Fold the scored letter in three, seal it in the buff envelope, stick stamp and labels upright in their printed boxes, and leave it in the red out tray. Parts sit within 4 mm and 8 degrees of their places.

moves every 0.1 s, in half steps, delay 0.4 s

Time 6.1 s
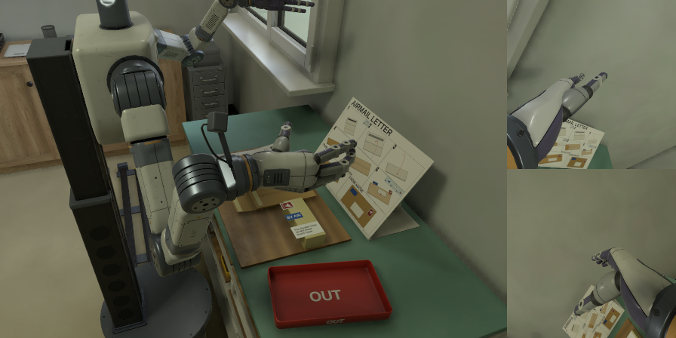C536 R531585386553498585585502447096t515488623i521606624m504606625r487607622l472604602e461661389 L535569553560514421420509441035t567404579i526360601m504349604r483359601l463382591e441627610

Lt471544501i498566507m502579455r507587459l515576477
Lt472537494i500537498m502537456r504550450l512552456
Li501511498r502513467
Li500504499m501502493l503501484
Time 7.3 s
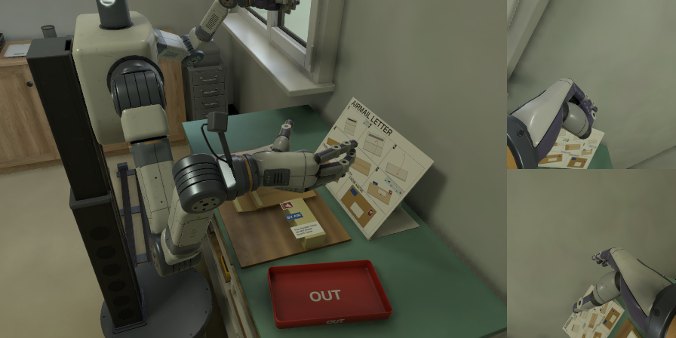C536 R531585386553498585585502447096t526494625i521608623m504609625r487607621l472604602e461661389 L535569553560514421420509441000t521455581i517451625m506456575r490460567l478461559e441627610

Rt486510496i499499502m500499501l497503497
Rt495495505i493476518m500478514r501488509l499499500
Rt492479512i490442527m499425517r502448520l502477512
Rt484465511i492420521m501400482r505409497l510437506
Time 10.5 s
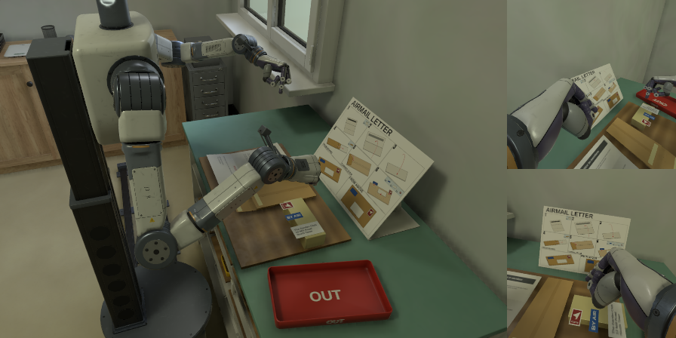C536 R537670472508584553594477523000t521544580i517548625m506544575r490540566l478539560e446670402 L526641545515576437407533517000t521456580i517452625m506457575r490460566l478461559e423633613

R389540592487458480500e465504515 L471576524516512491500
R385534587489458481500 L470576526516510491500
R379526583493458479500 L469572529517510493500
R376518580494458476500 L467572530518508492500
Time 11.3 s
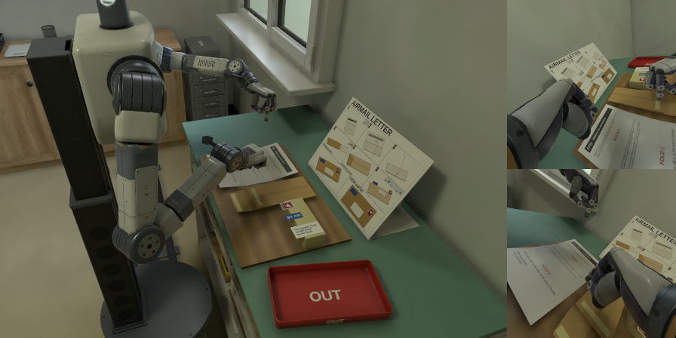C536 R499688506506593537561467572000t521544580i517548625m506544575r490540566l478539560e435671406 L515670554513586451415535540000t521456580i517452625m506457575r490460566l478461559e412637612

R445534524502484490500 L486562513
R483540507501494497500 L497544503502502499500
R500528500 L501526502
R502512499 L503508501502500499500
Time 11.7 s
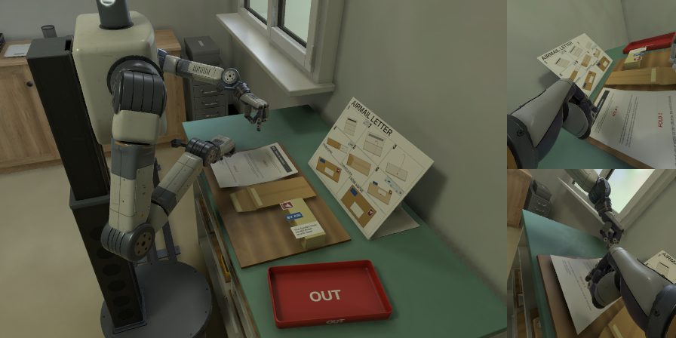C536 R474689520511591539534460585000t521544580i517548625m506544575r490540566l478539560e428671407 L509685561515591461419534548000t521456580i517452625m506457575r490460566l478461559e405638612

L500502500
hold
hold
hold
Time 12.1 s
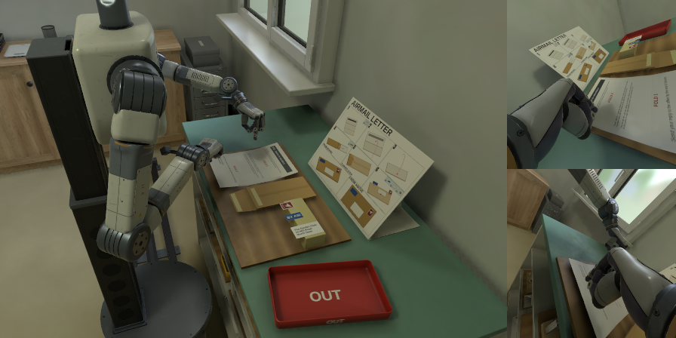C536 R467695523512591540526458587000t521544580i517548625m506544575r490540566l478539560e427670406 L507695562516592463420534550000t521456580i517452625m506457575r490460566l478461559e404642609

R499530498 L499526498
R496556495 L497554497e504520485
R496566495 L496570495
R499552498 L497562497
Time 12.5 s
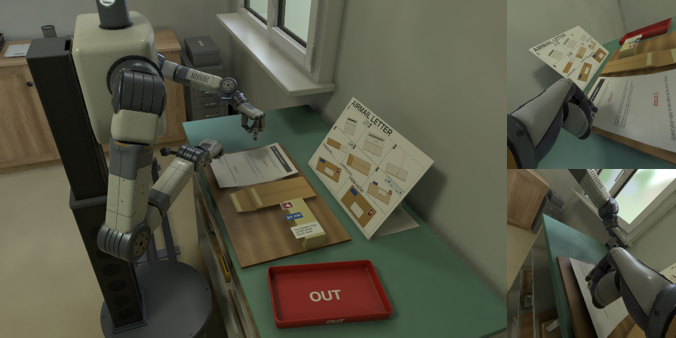C536 R467696523512591540526458587000t521544580i517548625m506544575r490540566l478539560e427670406 L507695562516592464420534550000t521456580i517452625m506457575r490460566l478461559e403642609

R511532504 L498546496
R518512505 L500530500
R520490506 L500516500501500502500
R518476505
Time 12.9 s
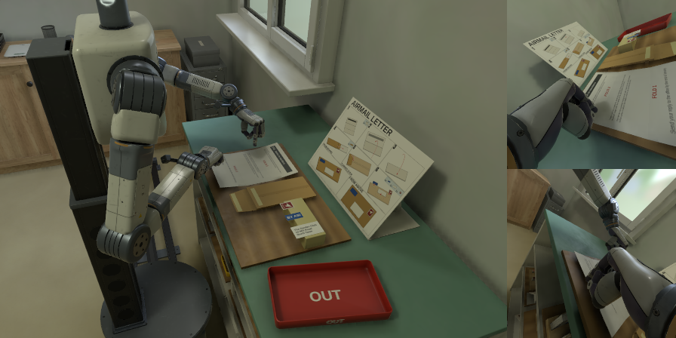C536 R466705523512591540526458587000t521544580i517548625m506544575r490540566l478539560e428670405 L506705562516592464420534550000t521456580i517452625m506457575r490460566l478461559e404647605

R523464507
R531456511
R539452514i499504501
R547454517i499505502
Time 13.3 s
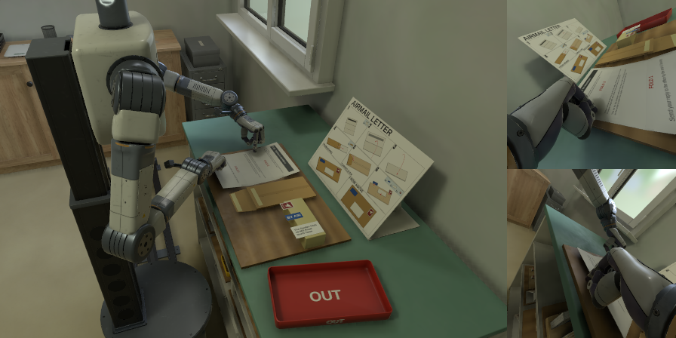C536 R469707523512591541526458587000t521544580i517547624m506544575r490540566l478539560e431671406 L507708562517592464420534550000t521456580i517452624m506457575r490460566l478461559e405648604

R552458519
R558466518i499504502
R559470520i500502501
R559478520i500502501
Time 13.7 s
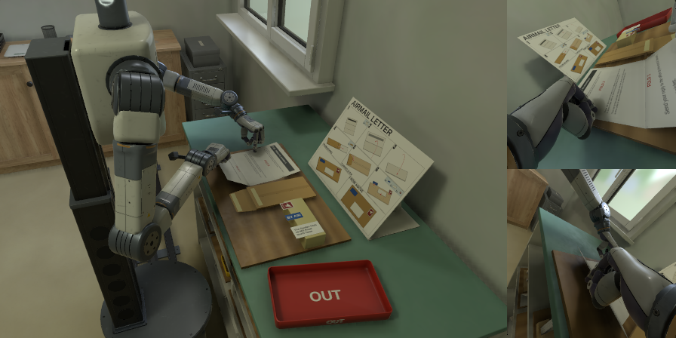C536 R473699525512591541525458587000t521544580i518545623m506544575r490540566l478539560e435672408 L507708562517592464420534550000t521456580i517452625m506457575r490460566l478461559e405648604

R562488521
R563500520m500500499
R562510521i499501500e547500523 Li500501500
R559520520e542498521
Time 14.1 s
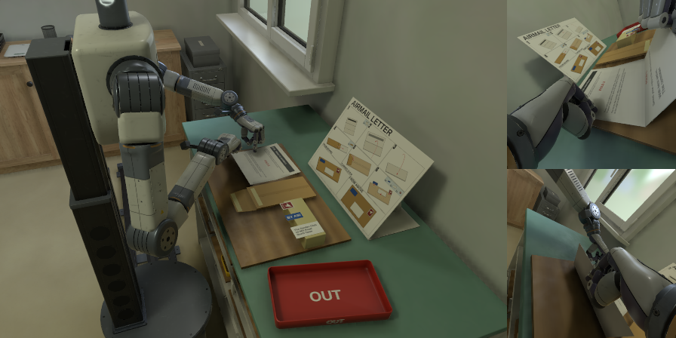C536 R483692528512591541526458587000t521544580i517548625m506544575r490540566l478539560e444673412 L507708562516592464420534550000t521456580i517452625m506457575r490460566l478461559e405648604

R552532519e536496517
R544540516e531494511 L498510501
R531538511m500500501e520496506 L504496505
R520532506i499504501e513498505 L513478510
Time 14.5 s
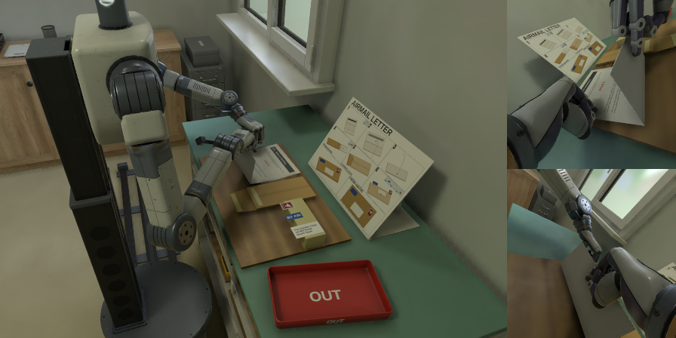C536 R495691532512591540526458587000t521544580i517549625m506544574r490540566l478539560e455674417 L507708562516592464420534550000t521456580i517452625m506457575r490460566l478461559e405648604

R515530504e508500503 L536462517502494499500
R508532503 L556456519503486497500i500499500
R503538501i499505501 L562468508507476495500
R496542495500502500500 L559480494508468494500
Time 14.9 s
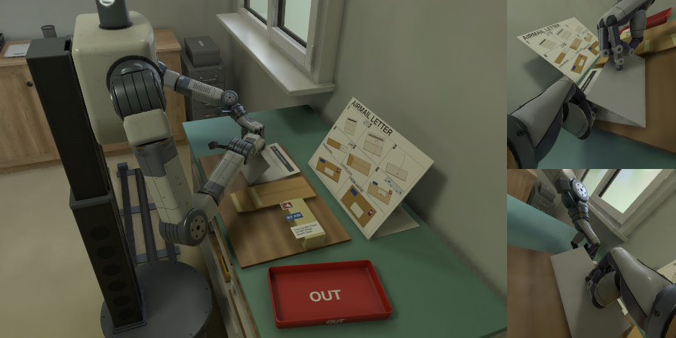C536 R504698535512591540526458587000t521544580i517547624m506544574r490540566l478539560e461673420 L507708562516592464420533550000t521456580i517453624m506457575r490460566l478461559e405648604

R491530480500514500500 L549488483510464493500
R488514462500530500500i499505501 L547488477509466492500e506534469
R485502450500542500500 L545488474510464489500e497574427
R484502439500550500500 L551490476510458489500e495606382
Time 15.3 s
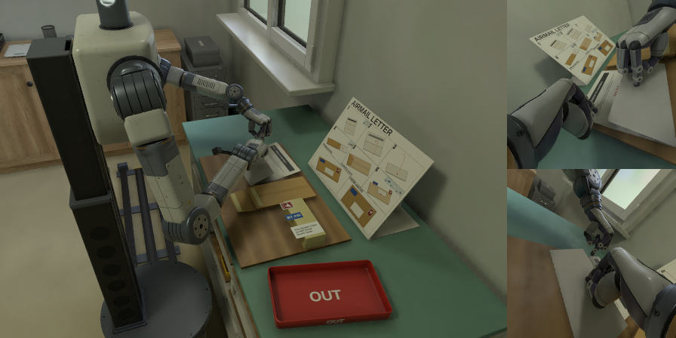C536 R506704536512591540526458587000t521544580i517547624m506544575r490540566l478539560e462673420 L516701565520592467416533544000t521456580i518454624m506457575r490460566l478461559e410646606

R486502432499556498500 L558492477513452490500e505610352
R486504428499560498500 L562494477513448490500
R487506431497556499500i499504501e344460562 L554494479513454490500
R489510444498544501500e392464547 L532498488508470494500
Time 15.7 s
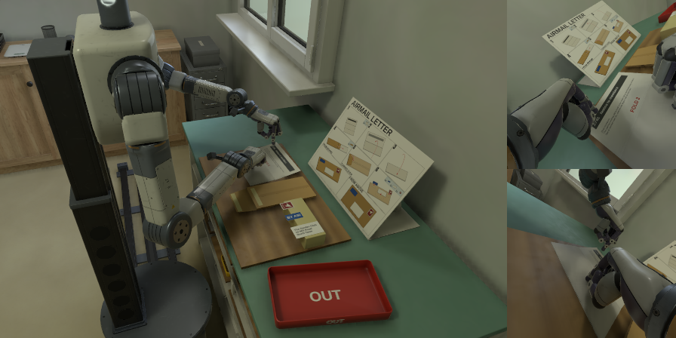C536 R504708530518591538540458581000t521544580i517549625m506544575r490540566l478539560e446675420 L526699561531593479410536526000t521456580i518455624m506457575r490460566l478461559e412652600

R493514464497530499500e437474532
R496520482e470488517
R499524492i500499500e494498502
R501524493i500497499e508504492
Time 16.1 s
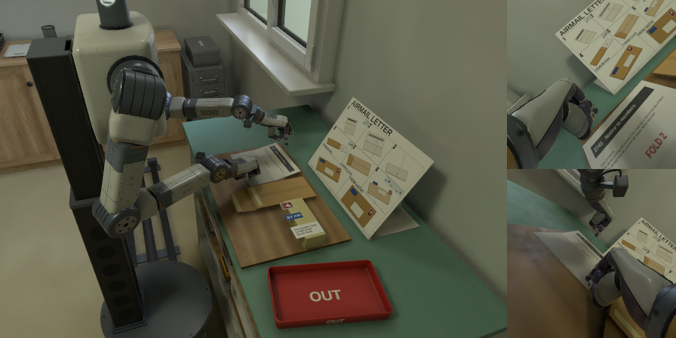C536 R502708517531590529567457561000t521544580i517550625m506544575r490540566l478539560e412671430 L538697557542591498409542500000t521456580i518455624m506457575r490460566l478461559e415670571

Re509504492
R504526494i501493498
R505526496495502504500i501491497
Ri502489497
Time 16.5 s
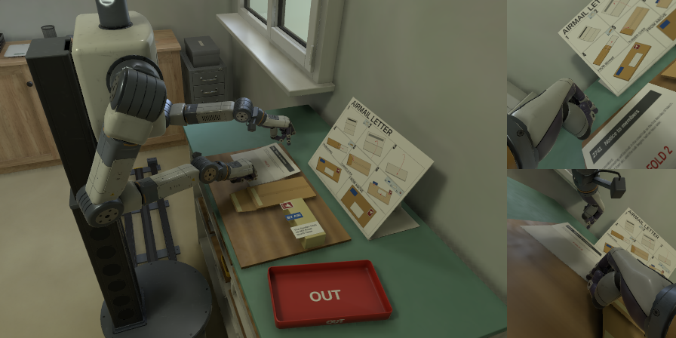C536 R501709512536590526574456551000t521544580i516554626m506544575r490540566l478539560e405668433 L539697558542591501410542496000t521456580i518455624m506457575r490460566l478461559e416672566

R504526494
Ri502489496
Ri501491497
Ri501491497
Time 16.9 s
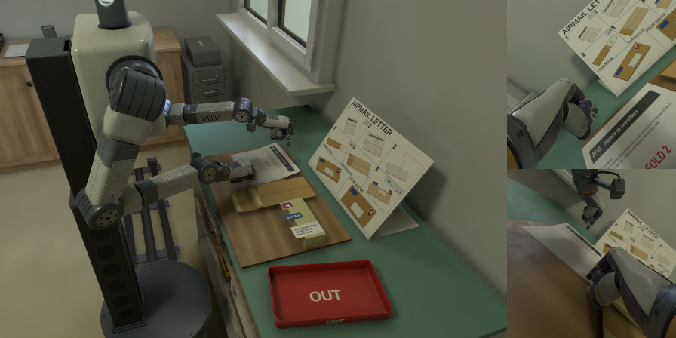C536 R501709512536589526574455551000t521544580i516555626m506544575r490540566l478539560e405668433 L539697557542591502410542496000t521456580i518455624m506457575r490460566l478461559e416672566

Ri502486495 L504502500
L506502499
Ri502485495
Ri502485495
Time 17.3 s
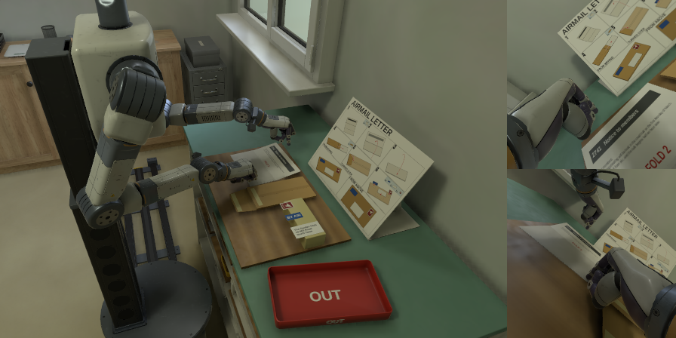C536 R501708512536589526574455551000t521544580i517554626m506544575r490540566l478539560e405668433 L539697557542591502409542496000t521456580i518455624m506457575r490460566l478461559e416672566

L502502499
hold
Ri502486495
Ri503485495
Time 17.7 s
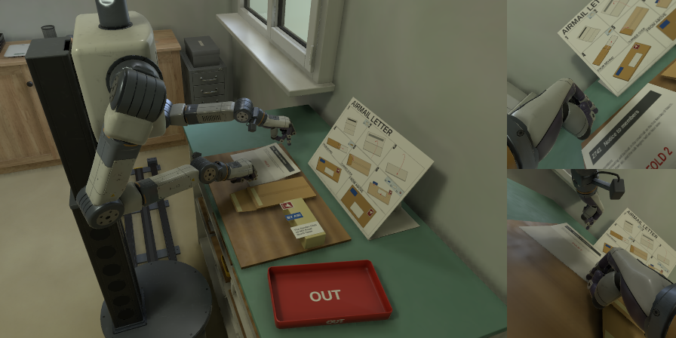C536 R501709512536589526574455551000t521544580i516553626m506544575r490540566l478539560e405668433 L540697557542591502409542496000t521456580i518455624m506457575r490460566l478461559e416672566

Ri503485494
Ri503484494
Ri501483493
L502518504
Ri499482492 L499544507
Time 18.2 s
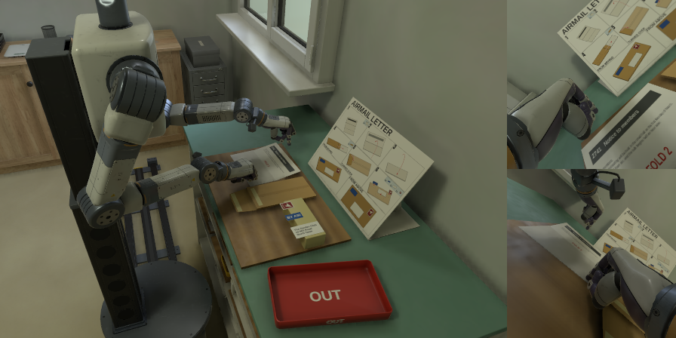C536 R502708512537589526574455550000t521544580i518552626m506544575r490540566l478539560e405668433 L540697557542591502409542496000t521456580i518455624m506457575r490460566l478461559e416672566

Ri500481492 L498560505
Ri502481492 L498552501
L494534496
L486518493
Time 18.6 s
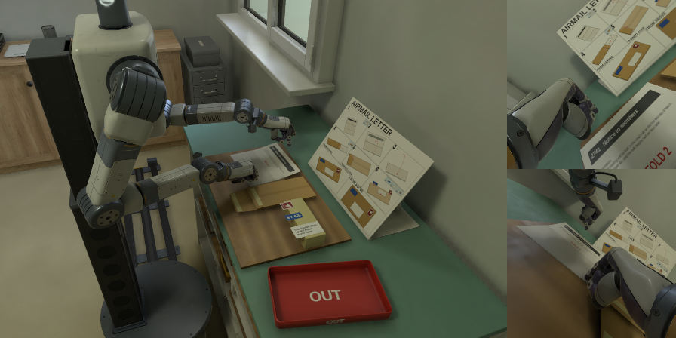C536 R502708512537589526574455550000t521544580i519551626m506544575r490540566l478539560e405668433 L540699557542591502409542496000t521456580i518455624m506457575r490460566l478461559e416672566

L482498493
L486482493
L486470493i500498501
L481466491501500502500i499498501
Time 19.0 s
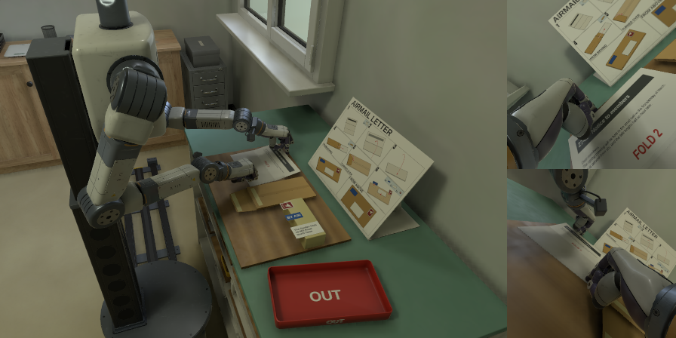C536 R502708513537589526574455550000t521544580i517548625m506544575r490540566l478539560e405668433 L538708558542591501409542496000t521456580i518455624m506457575r490460566l478461559e415673564

Ri503485493 L475460487
L469458485i500502499
Ri504484493 L464456483i500503499
Ri504483492 L460462483
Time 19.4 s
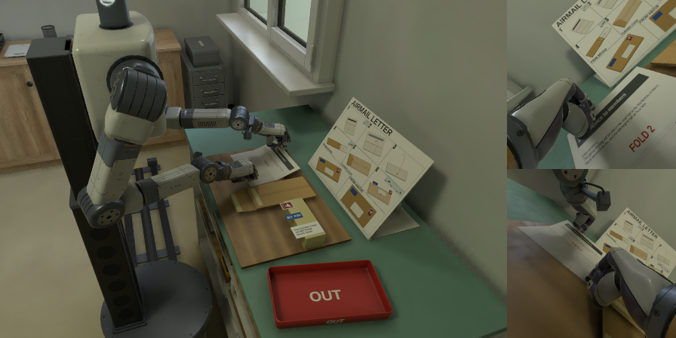C536 R502708513536589526574455550000t521544580i517548624m506544575r490540566l478539560e405668433 L535704557542591502410542496000t521456580i517451625m506457575r490460566l478461559e412673564

Ri504482492 L457466482
L453474481i501504499
Ri504482491 L449482479
L449486479i501505499
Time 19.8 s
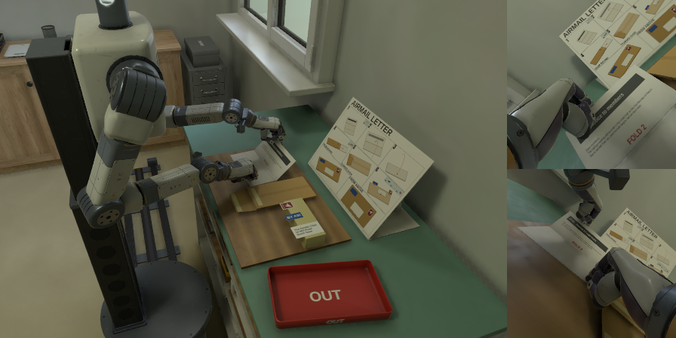C536 R501708513537589526574455550000t521544580i517549625m506544575r490540566l478539560e405668433 L529695554542591502409542496000t521456580i516448626m506457575r490460566l478461559e407673564

L448494477i501506498
Ri505481491 L448502477
L448510477
L451518478
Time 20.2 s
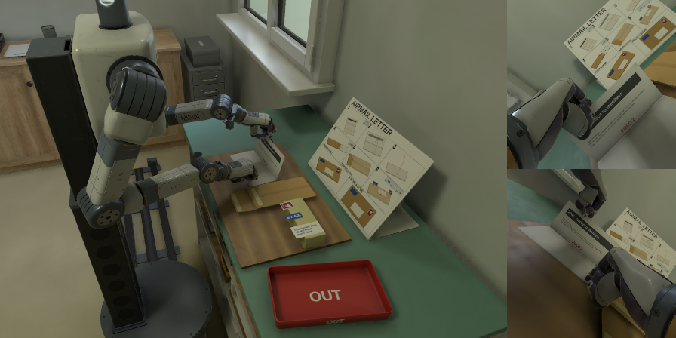C536 R501708513537589526574455550000t521544580i517549625m506544575r490540566l478539560e405668433 L519690550542591502409542496000t521456580i517450625m506457575r490460566l478461559e399673562

Ri505481491 L456528480i500501500
L462538484
R500520489i505480491e511506486 L471538489i499499500
R507506486e525510472 L482532493
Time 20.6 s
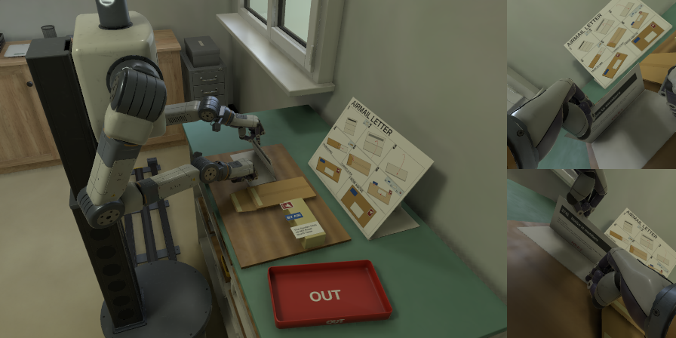C536 R502708513537589526574455550000t521544580i517549625m506544575r490540566l478539560e405668433 L507691545542591502409542496000t521456580i518455624m506457575r490460566l478461559e385672557

R506490480e523508464 L491530495
R500474476i504486493e513502459 L494530496i500502499
R483456470i502494497e504494444 L495536498i500502500
R462448462i499505502e495486428 L496530500i500501500
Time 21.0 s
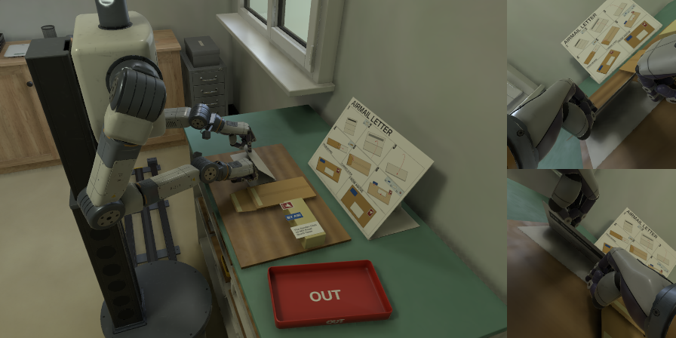C536 R501708512536590526574456551000t521544580i517546624m506544575r490540566l478539560e406668432 L501697542542591502409542496000t521456580i517453624m506457575r490460566l478461559e378671554

R461458467i498508504e493484438 L498532501
R479478481i499507503 L505532502
Ri499504502 L509526505i499499500
L509516505
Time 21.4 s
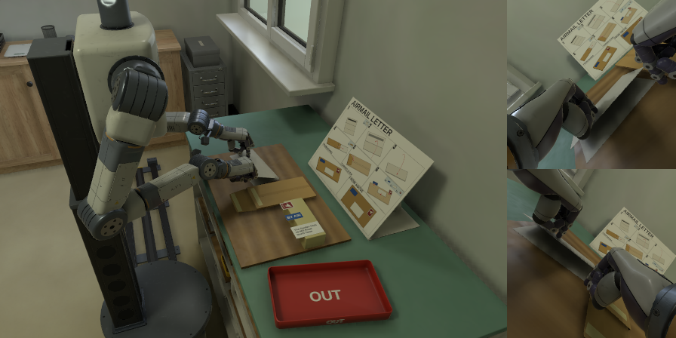C536 R499701505535591524575458552000t521543581i519538621m506544575r490540566l478539560e408668420 L500703542542591502409542496000t521456580i517454624m506457575r490460566l478461559e376670552

Ri500502501 L503506503i499498501
Ri500502501 Li499498501
L499502498
Li499498501
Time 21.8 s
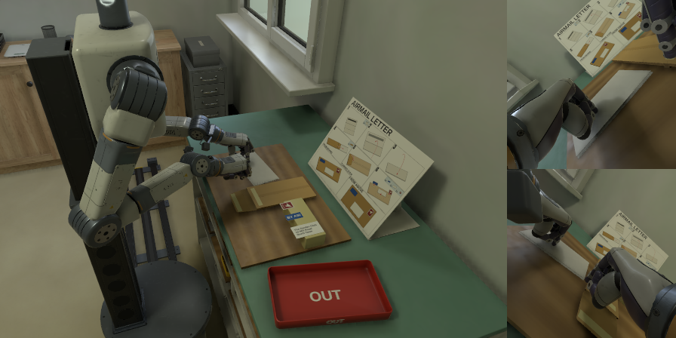C536 R496698503535591524575458552000t521544580i518546624m506544575r490540566l478539560e407667416 L501708542542591502409542496000t521456580i518455624m506457575r490460566l478461559e377670552

hold
hold
R503502501500498500500 L503502503
R512502502500486500500e555512461 L524502511i499498501
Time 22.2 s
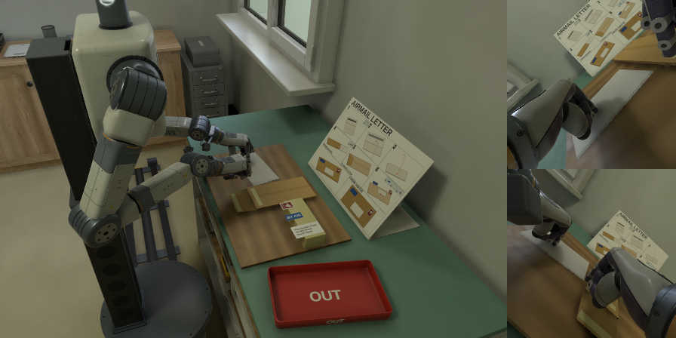C536 R496698503535591524575458552000t521544580i518548625m506544575r490540566l478539560e407667416 L500708542542591502409542496000t521456580i517453624m506457575r490460566l478461559e377670552

R522502501500474500500e602516429 L547504523
R532502499500468500500e628512418 L558504527
R535504500501466502500 L552508525
R533502501501466502500 L531514515
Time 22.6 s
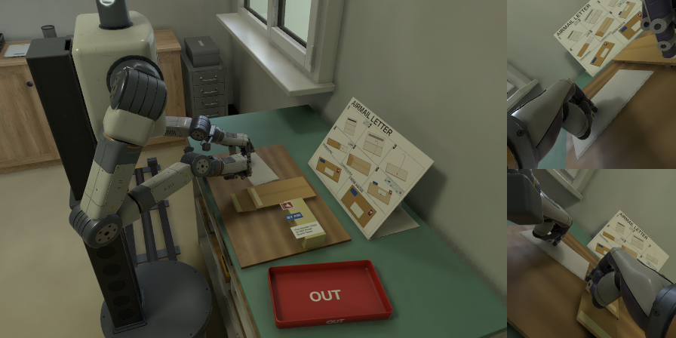C536 R496698503534591524574458552000t521544580i518548625m506544575r490540566l478539560e408667416 L501708542542591502409542496000t521456580i517452624m506457575r490460566l478461559e377670552

R531500502500466500500 L511522506
R531502502500466500500 L501528502
R534504503501466502500 L501534502
R538504503501466502500 L501536502i499496501
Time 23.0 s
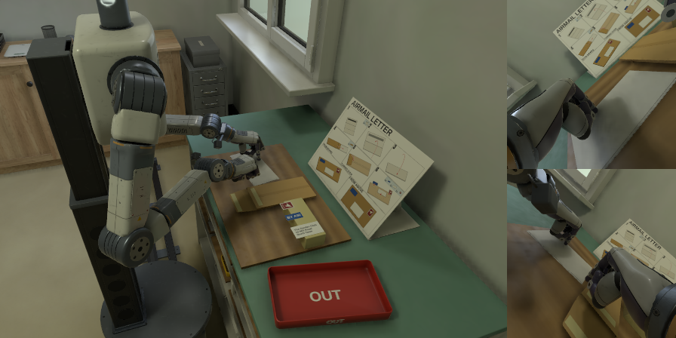C536 R502699504528591532559458569000t521544580i518548625m506544575r490540566l478539560e436668399 L511708547542591502410542496000t521456580i518454624m506457575r490460566l478461559e387673557

R538504503501466502500 Li499497501
R537504504500466500500
R535502505500466500500e633418484 Li499496501
R535502505501468502500 Li499499500
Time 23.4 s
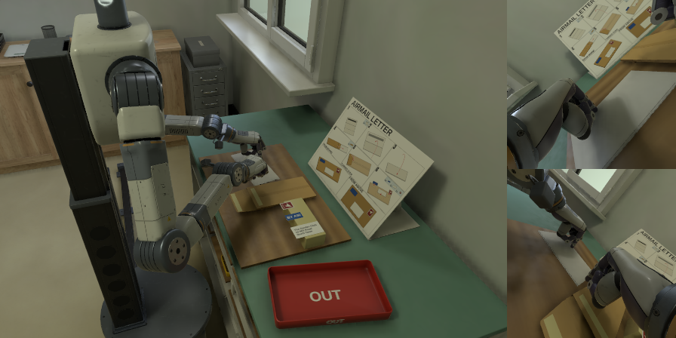C536 R507699504521591537544458579000t521544580i518548625m506544575r490540566l478539560e454664391 L512708547544590502410544496000t521456580i517452625m506457575r490460566l478461559e388673557

R534504503501470502500 Li500501500
R527504506501472502500 L499532503
R523502503501476502500 Li500501500
R522502506499480503500 Li500503499
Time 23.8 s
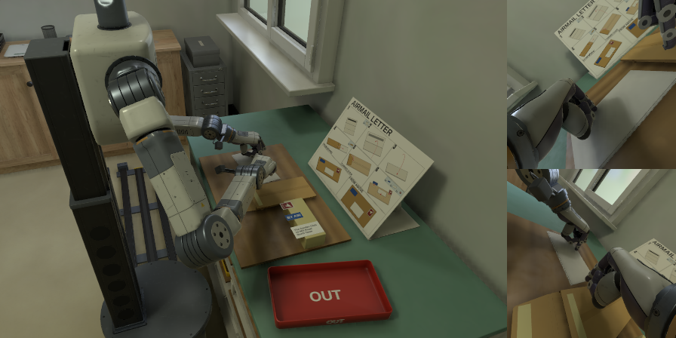C536 R513699505512591541523457588000t521544580i518548625m506544575r490540566l478539560e485646386 L512708547545590502411545496000t521456580i517449625m506457575r490460566l478461559e387673556

R528504503498480501500
R530504504498476501500 Li500505499
R534504498498474501500
R523504499496480502500 Li501505498
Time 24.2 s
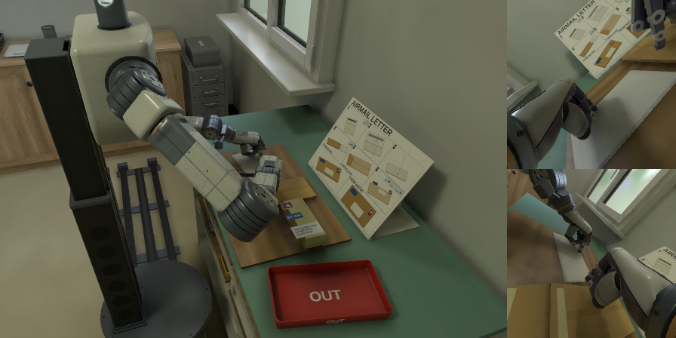C536 R517699505505590543510457590000t521544580i518548625m506544575r490540566l478539560e502632390 L512708547545589502411545496000t521456580i516448626m506457575r490460566l478461559e387673556

Li501505498
Li501508498
Li501510497
Li502512497
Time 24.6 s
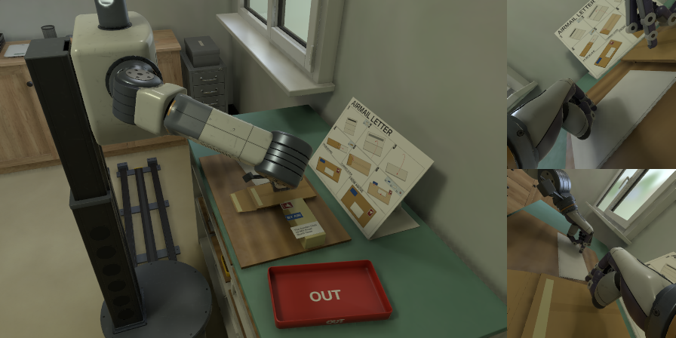C536 R523699505498590543495457590000t521544580i518548625m506544575r490540566l478539560e521607407 L512709547545589502411545496000t521456580i516445627m506457575r490460566l478461559e388673556

hold
Li502513496
Li502514496
Li503516495
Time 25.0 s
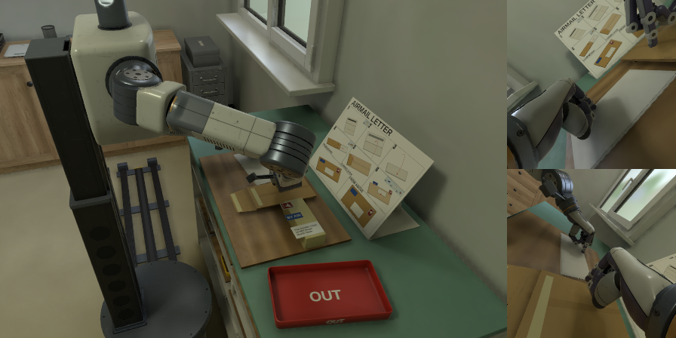C536 R522699505497591542494458591000t521544580i518548625m506544575r490540566l478539560e522607408 L512709547545589502411545496000t521456580i516443627m506457575r490460566l478461559e388673556

R503502503 Li503516494
Li503516495
Li502517494
Li503520492
R503502501 Li503519493
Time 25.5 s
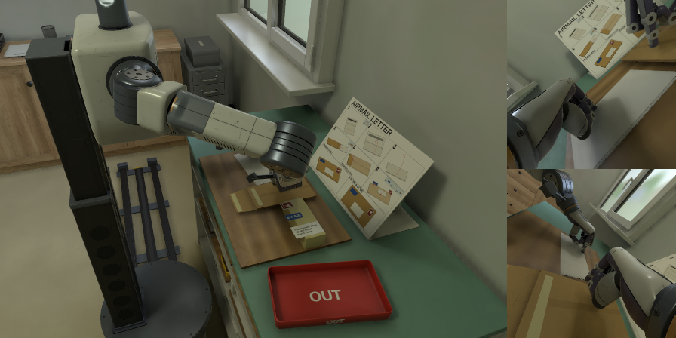C536 R522699505497591542494458591000t521544580i518548625m506544575r490540566l478539560e522607408 L513709547545589502411545496000t521456580i516446626m506457575r490460566l478461559e388673556

Li504519493
L491526500i504520492
L491516500i504521492
L489510505i504521491
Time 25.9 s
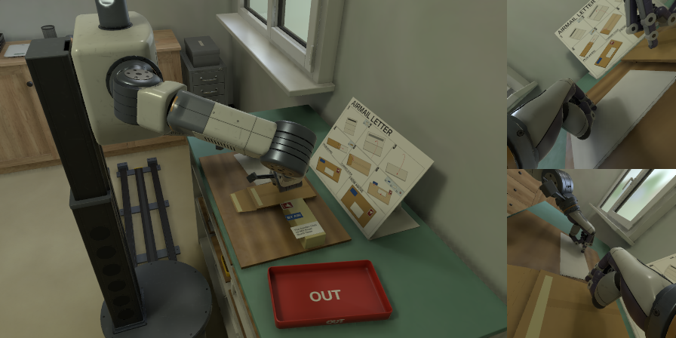C536 R523699505497591542494458591000t521544580i518548625m506544575r490540566l478539560e522607409 L513709547545589502411545496000t521456580i516446626m506457575r490460566l478461559e388673556

L485506511i504521491
L481508521i503516492
L480510530i503513493
R499502507 L479510537i503512493
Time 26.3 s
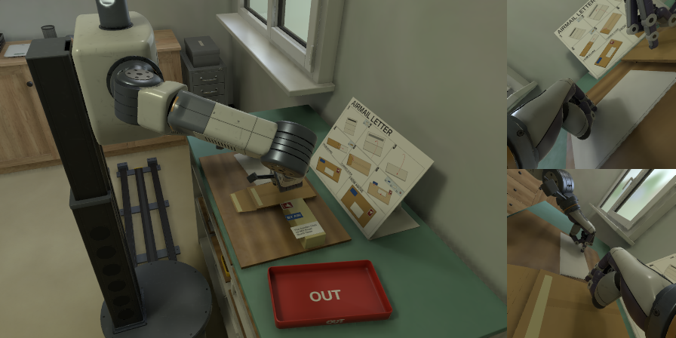C536 R523700505497591542494458591000t521544580i518548625m506544575r490540566l478539560e522607409 L513708547544590502410544496000t521456580i517451625m506457575r490460566l478461559e388673556

R494502516 L480510539i502510494
R491502524 L478512540i502508496
R490500526 L478512540i501504498
R490500526 L481504537i501502499
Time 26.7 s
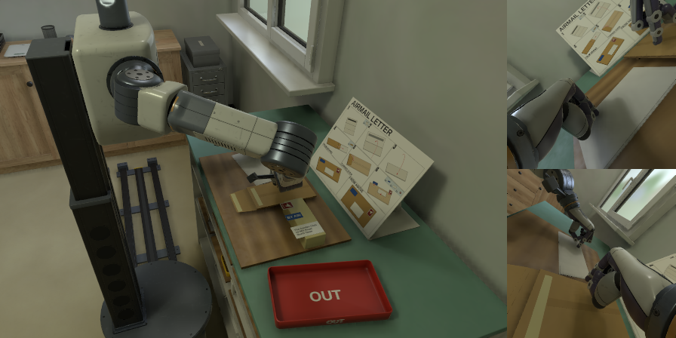C536 R523700505497591542494458591000t521544580i518548625m506544575r490540566l478539560e522607409 L510708552543590502410543496000t521457580i519463620m506457575r490460566l478461559e385671562

R491500526 L486492532i500501499
R491502524 L490474522i500501500
R491500524 L492454512i499497502
R491500524 L479444511500510496500i499495502
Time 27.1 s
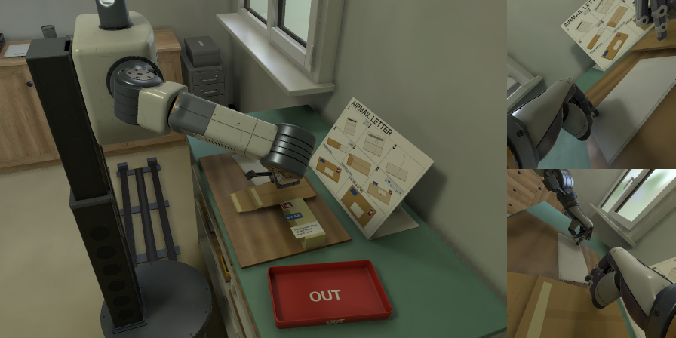C536 R521699510497591542494458591000t521544580i518548625m506544575r490540566l478539560e522609410 L506707559542591502409542496000t521457581i519462620m506457575r490460566l478461559e382668568

R491500524 L458444518497524488500i499493503
R489502524 L442446527495536483500i499495502
R490500526 L437446530494540481500
R493500518 L450458522495532485500
